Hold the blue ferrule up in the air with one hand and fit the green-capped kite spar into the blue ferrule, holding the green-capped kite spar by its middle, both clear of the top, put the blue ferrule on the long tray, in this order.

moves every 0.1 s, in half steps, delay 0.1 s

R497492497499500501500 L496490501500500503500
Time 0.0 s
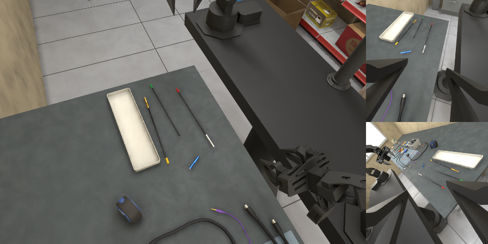C557 R506624436502553415405528516066 L559641316447561559580513559066

R496498487501496504500 L487494504496506501500
R491510470510490507500 L471500508490518501500
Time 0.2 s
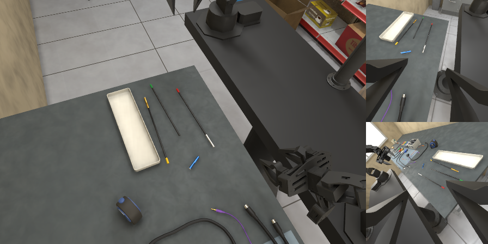C557 R506624436502553415405529516066 L559641316447561558580513559066

R485524446518482513500 L453506514480534499500
R478534424526474519500 L437514518472546499500
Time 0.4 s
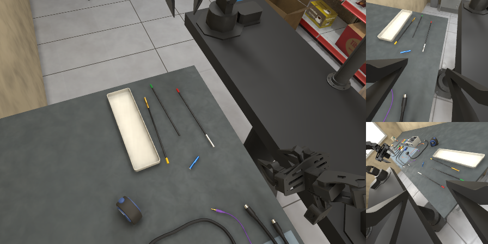C557 R506626434504555417405527514066 L557642317450563559583514555066

R477548406532468522500 L429522520465554497500
R475558392536464524500 L424528525463560496500
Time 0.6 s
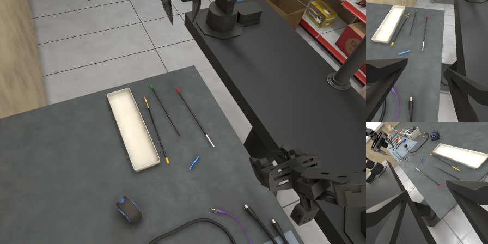C557 R505630428507562422403522509066 L553644318459569559589517542066

R474566385537462525500 L421532524461562496500
R471570384537460525497 L417538523461562496497
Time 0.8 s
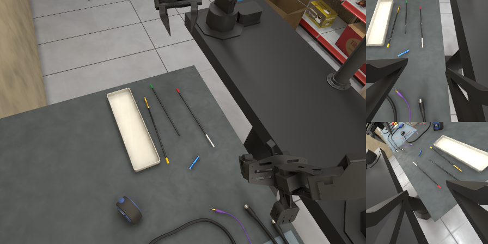C557 R503635420511571430401516501066 L547647320470576558595519525066

R470572386537460525500 L416542521461562496500
R467574389537462525497 L417546520461564496497
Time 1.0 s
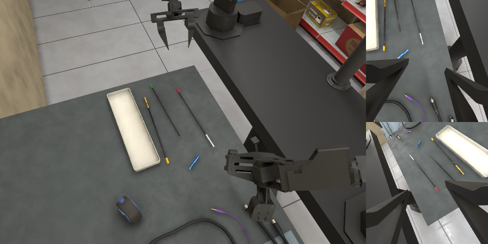C557 R502642411514579440401511491063 L541651321481582553598518507063

R467576391535464525500 L422548519461562496500
R469576397533464524500 L424550519462560497500
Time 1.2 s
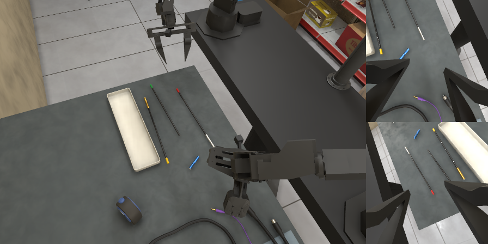C557 R499649402515586451402507482060 L535656323492588546598516487060

R470572407532466522500 L429548520465554497500
R471566417528470521497 L436542519470548498497
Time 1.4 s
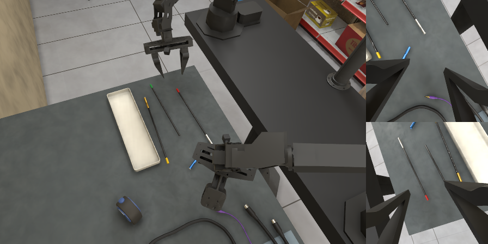C557 R497656395514591461404503473060 L529661324500593537595512470060

R475558427524474516500 L444536517475540499500
R478548436519478515500 L450530514480532499500
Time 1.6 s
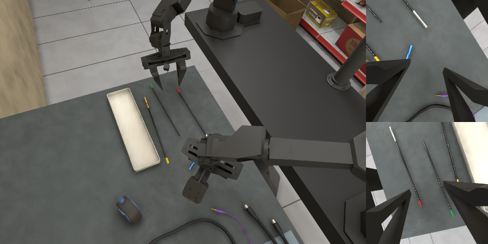C557 R495663389513595470406502465057 L525666325507595529590507457057

R482536446514482512500 L459522511484526501500
R484524457510488510500 L466514510487520501500
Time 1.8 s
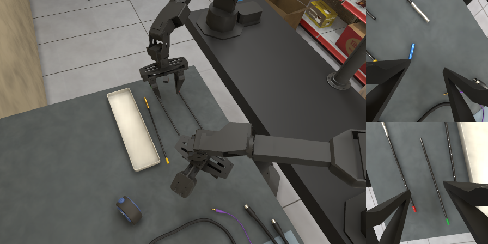C557 R494668384511597477409501460057 L521669326510597523586503449057

R487512468505492509500 L474504508491514503500
R491500478
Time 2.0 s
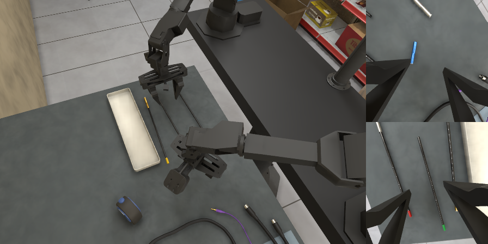C557 R493671381510598480410501456057 L519672327512597519583501445057

hold
hold
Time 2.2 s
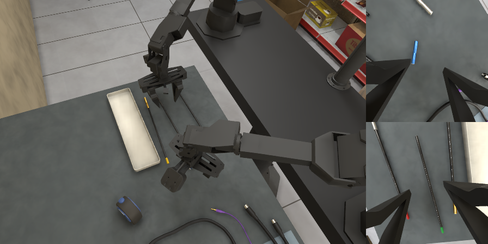C557 R493672381509598482411500455057 L518672327512598517582500443057

hold
R492502500497498500487 L485494517501498504488
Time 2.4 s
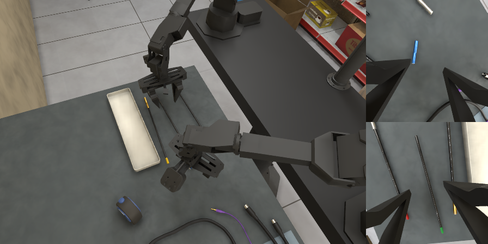C557 R493672380509598482411500455057 L518672327512598517582500443057

R487520510497498500472 L478504529501494504473
R483536516 L470516542501492504500
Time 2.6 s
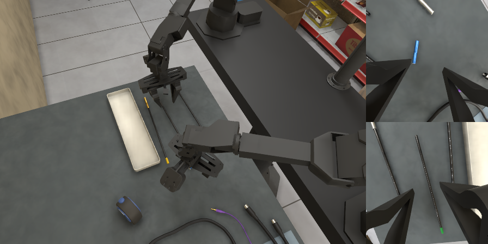C557 R493673380509598482411500455032 L518673327512598517583500444039

R481544521497500500500 L469524549503492506497
R484542515 L470526542503494506500
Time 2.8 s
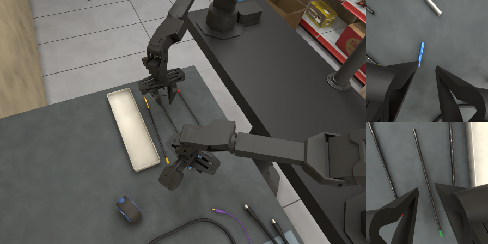C557 R492676382510598482411500454029 L516676330511598517584500446027

R491534508 L478524529
R496526501 L485520514501498504500
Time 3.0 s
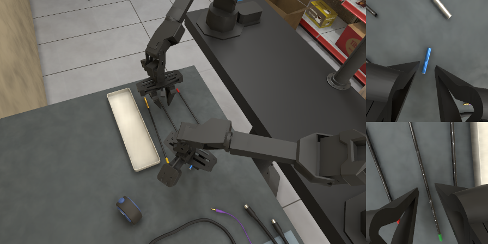C557 R490680384510598482411500454029 L514679333511598518585500447027

R497518497497500500497 L493516504501498501500
R497512497497500500497 L494510503
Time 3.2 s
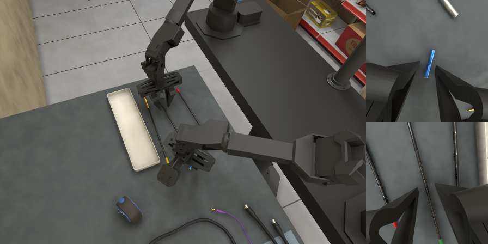C557 R490683384510598482411500454029 L514682334511598518585500448027

R496510498 L494504503
R496504498
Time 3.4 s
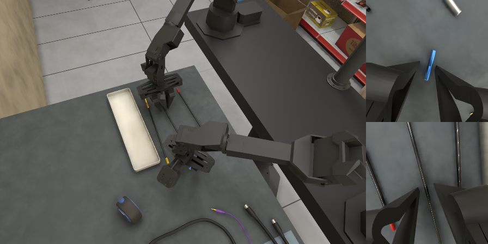C557 R490684384510598481411500454026 L514683334511598517585499448027

L494498503
hold
R497504500499500501503
R497504500499500501503
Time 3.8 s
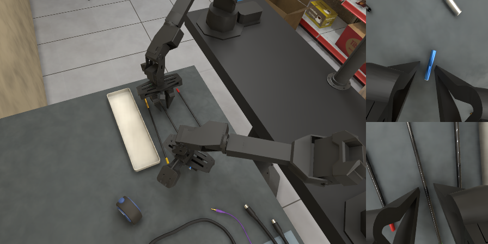C557 R490684384510598481411500454025 L514683334511598518585500448026

R497504500499500501503
hold
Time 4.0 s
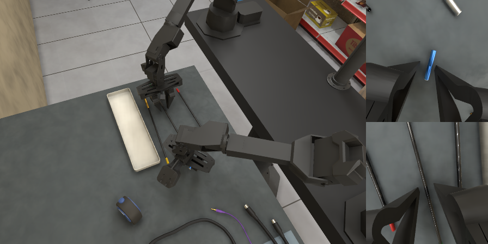C557 R490684384510598481411500454026 L514683334511598518585500448026

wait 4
R497502500499500501474 L496498504500500503474
hold
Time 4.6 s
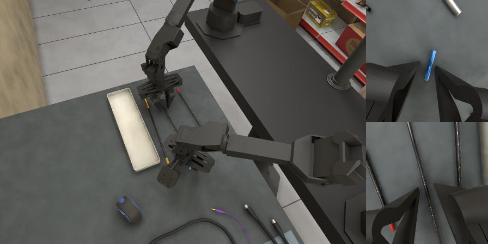C557 R490684384510598481411500454026 L514683334511598518585500448026

hold
R506502500 L499498501
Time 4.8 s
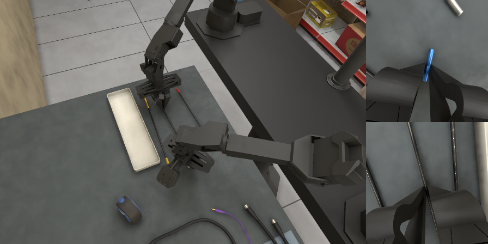C557 R489684384509598480411499454004 L514683334511598518585500448007

R506498500 L499492501
R509478497499498501500 L500462506501498504500
R513456496 L503428509503494506500
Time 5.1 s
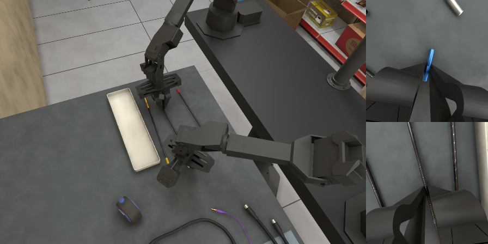C557 R489684384509598480411499454005 L514683334511598518585500448007

R517440495497500503500 L505410511503480506500
R521426494 L501398516504468510500
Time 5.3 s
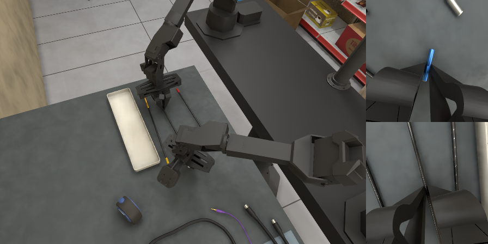C557 R490684384510598481411500454005 L514683334511598518586499449007

R520414492494502505500 L499406517504460510500
R523414495494504505500 L501422516504456510500
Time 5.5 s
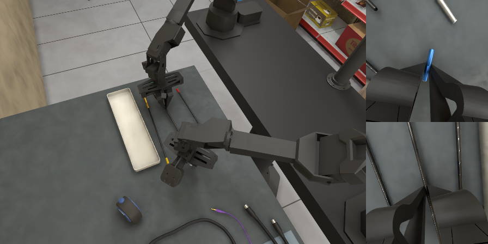C557 R492681384510598482411501454005 L515678334510598518590499456007

R526416495493506504500 L501432513505456509500
R527418494493508504500 L501432510505456509500
